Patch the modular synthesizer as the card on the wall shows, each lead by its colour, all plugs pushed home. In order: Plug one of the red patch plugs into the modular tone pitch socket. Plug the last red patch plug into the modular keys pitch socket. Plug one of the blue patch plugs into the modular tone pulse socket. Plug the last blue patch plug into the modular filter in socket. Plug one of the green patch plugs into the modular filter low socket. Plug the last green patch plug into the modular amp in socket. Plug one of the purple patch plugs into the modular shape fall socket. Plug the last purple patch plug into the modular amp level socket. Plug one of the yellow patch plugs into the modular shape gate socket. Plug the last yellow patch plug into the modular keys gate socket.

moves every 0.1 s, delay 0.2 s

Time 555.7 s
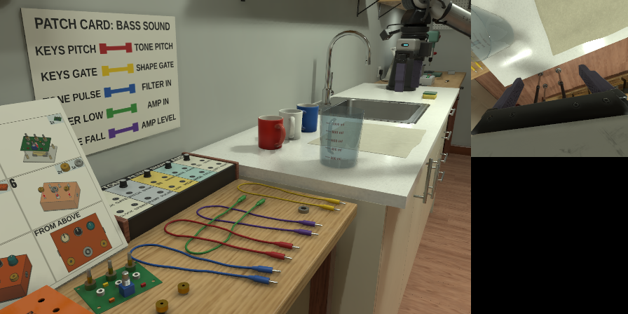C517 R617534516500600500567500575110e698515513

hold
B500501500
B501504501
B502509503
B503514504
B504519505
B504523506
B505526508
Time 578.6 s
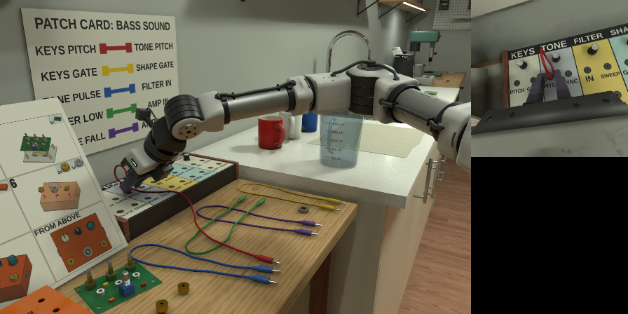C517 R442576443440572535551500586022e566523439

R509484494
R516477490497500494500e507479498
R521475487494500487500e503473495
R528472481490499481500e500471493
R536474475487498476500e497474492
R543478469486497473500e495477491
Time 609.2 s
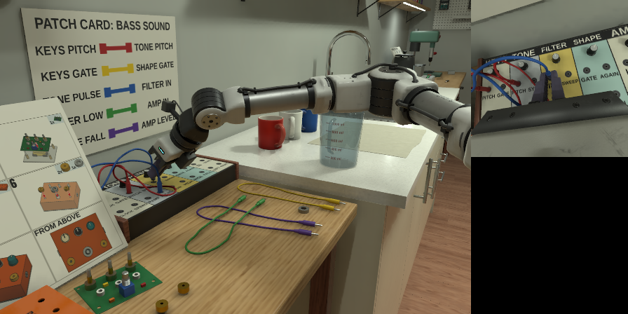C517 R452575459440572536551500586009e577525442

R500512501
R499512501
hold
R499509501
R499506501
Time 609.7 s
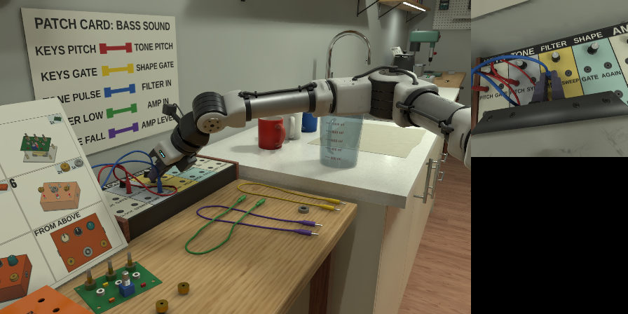C517 R452576459439571536551500586009e577527443

R500504501
R499501501
R499499501
hold
hold
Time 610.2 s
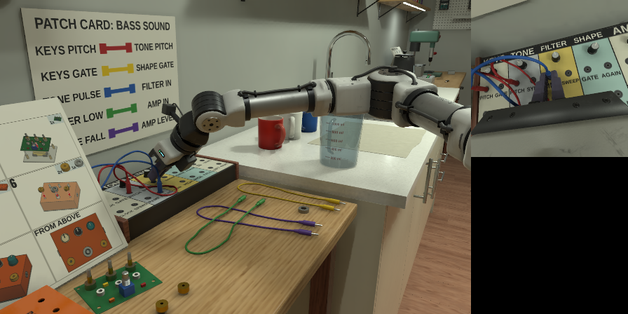C517 R452576459441572535551500586009e577526443

R500499501501500500514
R500499501501500501513
hold
hold
hold
hold
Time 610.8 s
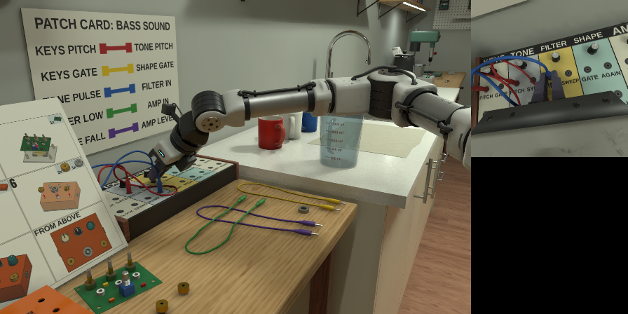C517 R452576460440572536551500586022e577526443

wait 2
R504491497e502490499
R509483494500499498500
R513479492502495493500
R515481492503490487500
R516481491505485482500
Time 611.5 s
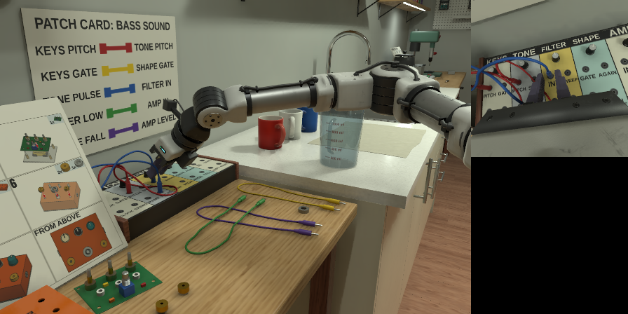C517 R454571458441573535550499586022e579521442

R519481491506482478500
R521480490507481475500
R524481490508480474500
R527484491508480474500e492486495
R529488492507480474500e494493497
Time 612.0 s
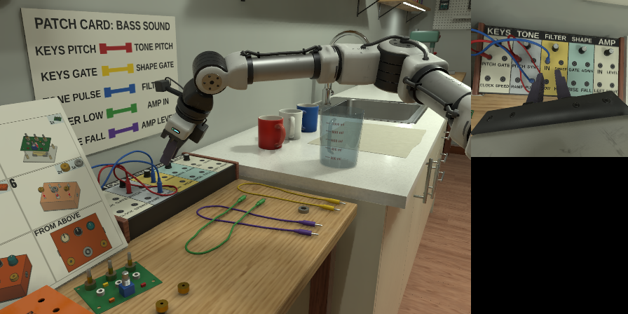C517 R463562454460586530520476595022e577508439

R531494493507480474500e495502500
R533501495507480474500e496500499
R533508497508480474500
R531513498508480474500
R528518498508480474500
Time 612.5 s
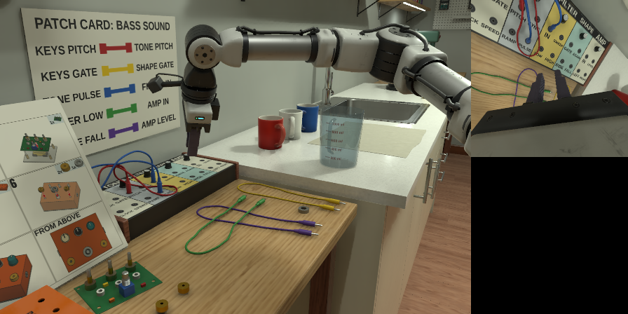C517 R479558450489594534472465589022e576506438

R524521499507481474500
R521523500507480474500e486496495
R519524501508480475500e485496495
R516524500508481476500
R513522501507482477500
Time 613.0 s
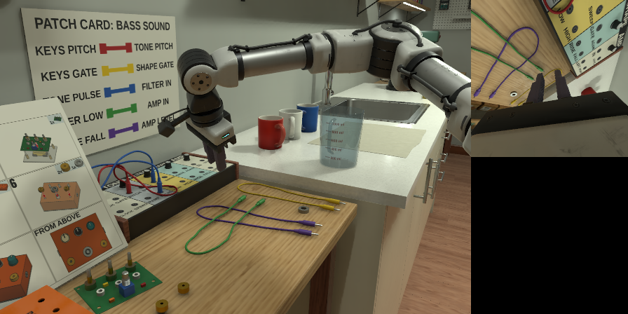C517 R491568450515587548430475567022e571504436

R510520501506484479500
R509517501505487483500
R506514500503492489500
R504512500501496495500
R503509500500498498500
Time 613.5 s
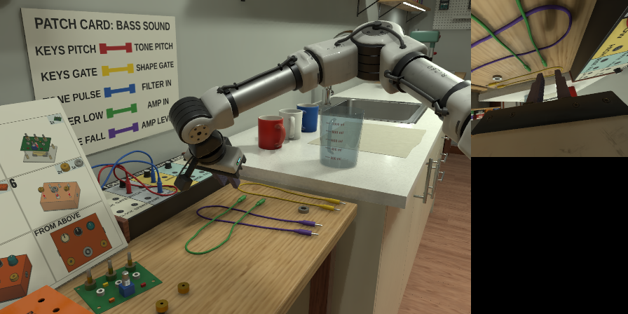C517 R497578450528572563409498542022e564506434

R502505500
R501502500
hold
hold
hold
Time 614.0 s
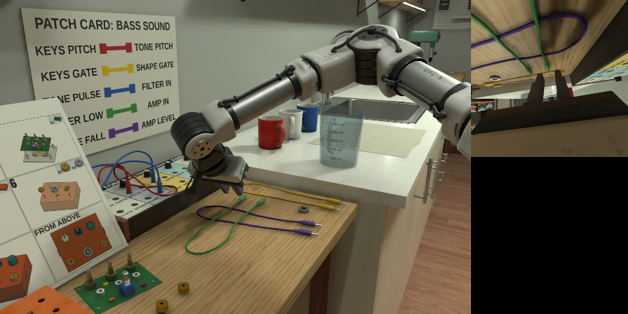C517 R498581450528571564408500540022e564507435

R504502505500501500500
R508504511501502500500
R511509516501503500500e507502503
R510513515e506503503
R507514511500502500500
R504513506
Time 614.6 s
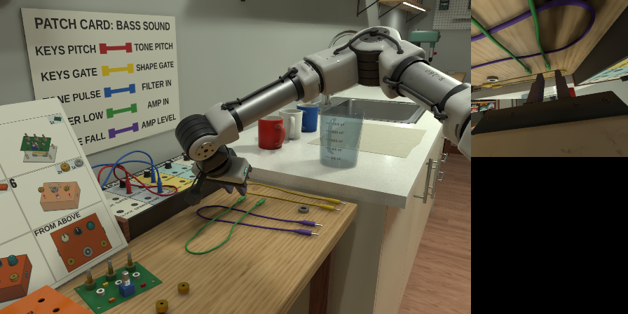C517 R501584455530571564409500542022e566508436

R501510502
R500507500
hold
R500501500
hold
